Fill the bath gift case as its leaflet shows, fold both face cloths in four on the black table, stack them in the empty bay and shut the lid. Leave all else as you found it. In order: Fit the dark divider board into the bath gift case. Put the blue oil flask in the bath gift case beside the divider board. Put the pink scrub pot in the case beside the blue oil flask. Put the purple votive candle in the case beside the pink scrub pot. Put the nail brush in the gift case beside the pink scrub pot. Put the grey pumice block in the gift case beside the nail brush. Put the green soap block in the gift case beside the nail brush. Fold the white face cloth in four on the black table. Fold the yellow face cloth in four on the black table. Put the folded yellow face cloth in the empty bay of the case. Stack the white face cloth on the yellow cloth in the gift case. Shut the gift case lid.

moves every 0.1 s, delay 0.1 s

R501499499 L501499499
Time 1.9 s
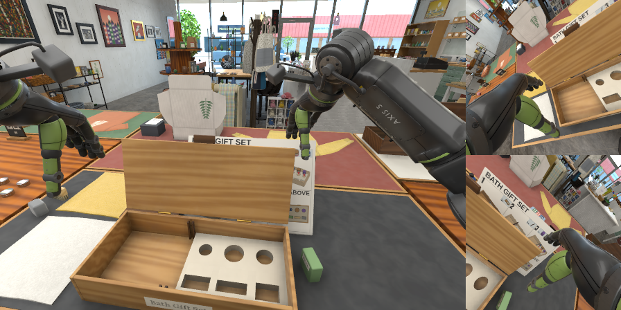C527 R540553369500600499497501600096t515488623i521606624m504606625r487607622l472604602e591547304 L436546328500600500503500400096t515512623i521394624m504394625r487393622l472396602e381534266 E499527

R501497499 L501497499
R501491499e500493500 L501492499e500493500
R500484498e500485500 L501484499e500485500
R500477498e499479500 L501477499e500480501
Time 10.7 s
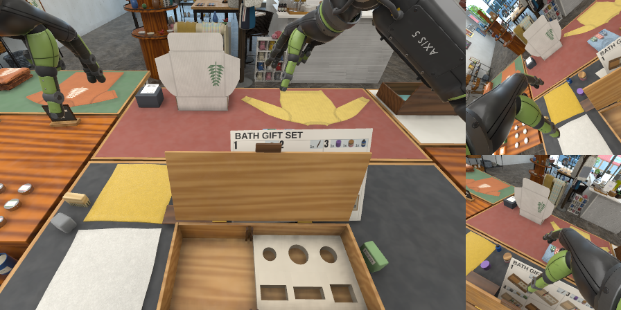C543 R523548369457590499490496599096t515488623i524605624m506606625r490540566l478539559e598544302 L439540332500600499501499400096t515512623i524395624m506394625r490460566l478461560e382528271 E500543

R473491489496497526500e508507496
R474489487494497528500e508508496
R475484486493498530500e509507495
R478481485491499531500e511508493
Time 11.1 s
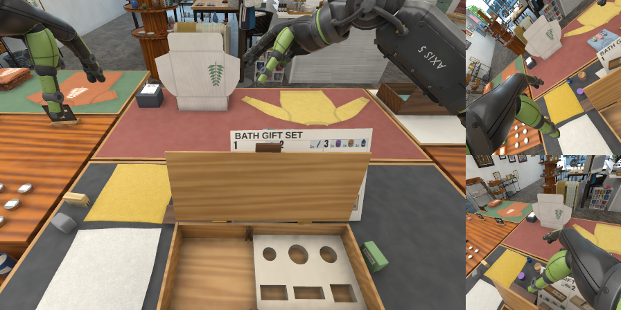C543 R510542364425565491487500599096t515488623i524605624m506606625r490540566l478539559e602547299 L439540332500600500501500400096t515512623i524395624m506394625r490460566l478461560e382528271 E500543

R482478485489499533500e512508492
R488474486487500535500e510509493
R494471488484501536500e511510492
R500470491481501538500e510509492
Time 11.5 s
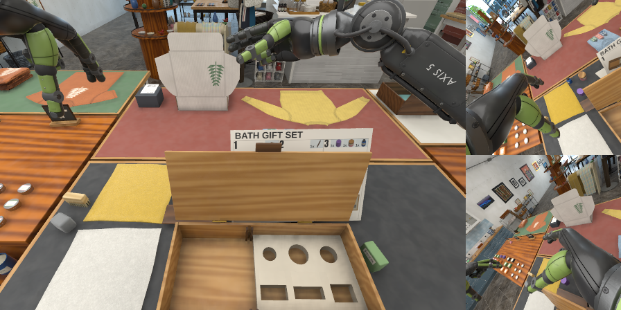C543 R503529358403517483485513598096t515488623i524605624m506606625r490540566l478539559e607550296 L439540332500600499501499400096t515512623i524395624m506394625r490460566l478461560e383528271 E500543

R507467495478502540500e510508492
R515469500474502542500e510511492
R523468505470502545500e509508493
R530474512465502547500
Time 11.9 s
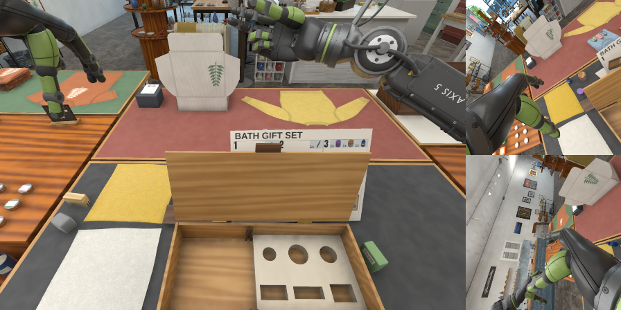C543 R510513359413451493472537589096t515488623i524605624m506606625r490540566l478539559e612553292 L439541332500600500501500400096t515512623i524395624m506394625r490460566l478461560e382528271 E500543

R536482518462502547500
R539488521461502547500
R541493522462501547500
R539496518463499546500
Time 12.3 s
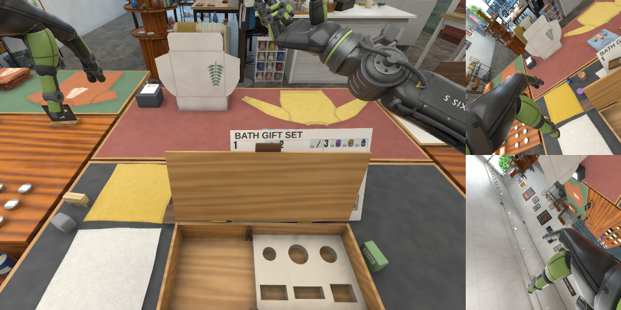C543 R528506370465414537441551562096t515488623i524605624m506606625r490540566l478539559e614555290 L439540332500600500501500400096t515512623i524395624m506394625r490460566l478461560e382528271 E500543

R536499514464498545500
R531501508465497544500
R525504502467496543500
R519509498468496542500
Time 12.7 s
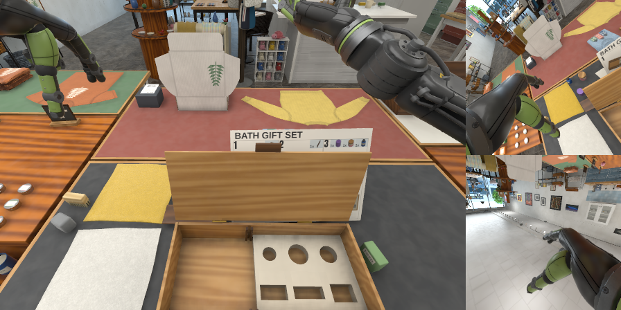C543 R544508376514439578411527537096t515488623i524605624m506606625r490540566l478539559e616554288 L439540332500600500501500400096t515512623i524395624m506394625r490460566l478461560e382528271 E500543

R513515494467496540500
R508520490467497537500
R503522485468498534500e503492496
R498525480468498532500
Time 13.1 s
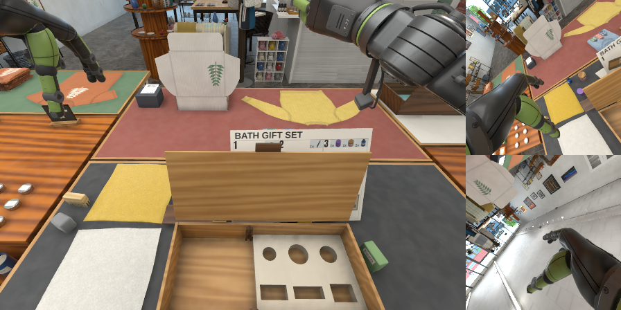C543 R548520373529497596405489529096t515488623i524605624m506606625r490540566l478539559e617552286 L439540332500600500501500400096t515512623i524395624m506394625r490460566l478461560e382528271 E500543

R495525475468498529500
R493526470468499526500
R492524466469500523500
R492523464470501520500
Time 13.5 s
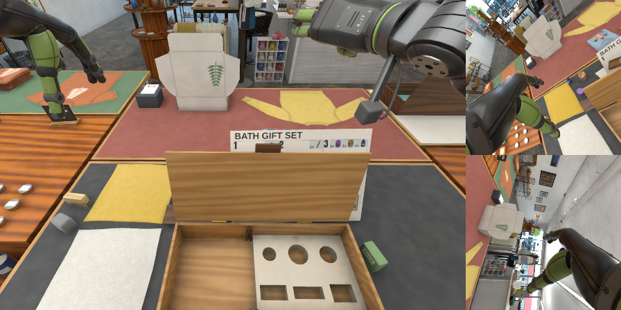C543 R545533360518551584413468538096t515488623i524605624m506606625r490540566l478539559e618551285 L439541332500600500501500400096t515512623i524395624m506394625r490460566l478461560e382528271 E500543

R491521462471502517500e502493497
R492519460472502514500
R494517459473502511500
R495515460475502509500
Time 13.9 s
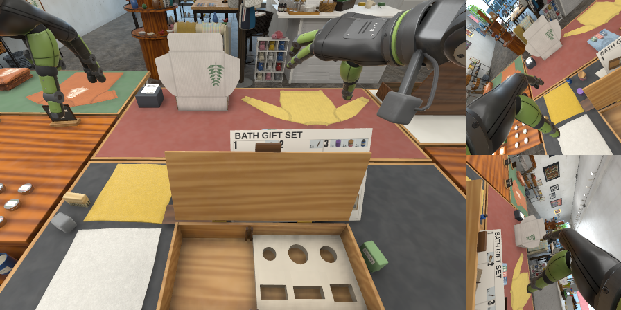C543 R541543342506583555422469555096t515488623i524605624m506606625r490540566l478539559e620548283 L439540332500600499501499400096t515512623i524395624m506394625r490460566l478461560e382528271 E500543

R496513461477502507500
R498511463479503505500
R500509466482503503500
R500507468484502502500
